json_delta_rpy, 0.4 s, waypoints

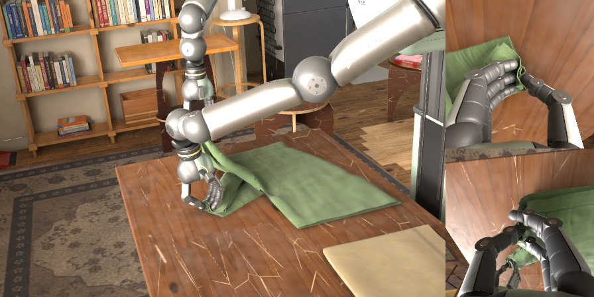R 519 -310 911, 0 0 -100, -100 -1 0, 0, tips 0 0 140, 23 -6 140, 0 16 148, -23 -3 141. L 582 -41 801, -17 -2 -99, 97 15 -17, 6, tips 0 11 142, 23 -13 145, 0 -13 145, -23 -13 145. Base. Camera 823 1177 1509, -22 -89 -41, -96 27 -8

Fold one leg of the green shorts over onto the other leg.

{"right": {"position": {"x": 0.0, "y": 0.0, "z": 0.1}, "rotation": {"roll": 0.0, "pitch": -0.1, "yaw": 0.0}, "thumb": {"thumb_x": 0.0, "thumb_y": 17.1, "thumb_z": -11.8}, "index": {"index_x": 0.0, "index_y": -0.4, "index_z": -0.2}, "middle": {"middle_x": 0.0, "middle_y": -23.4, "middle_z": -9.3}, "ring": {"ring_x": 0.0, "ring_y": -2.6, "ring_z": -1.3}}, "left": {"position": {"x": -3.0, "y": -0.1, "z": 0.0}, "grip": 0.00, "thumb": {"thumb_x": 0.0, "thumb_y": -5.2, "thumb_z": -0.3}, "index": {"index_x": 0.0, "index_y": 4.7, "index_z": 0.0}, "middle": {"middle_x": 0.0, "middle_y": 5.0, "middle_z": 0.2}, "ring": {"ring_x": 0.0, "ring_y": 4.8, "ring_z": 0.0}}, "base": {"forward": -0.2, "left": 0.0, "turn_left": 0.0}}
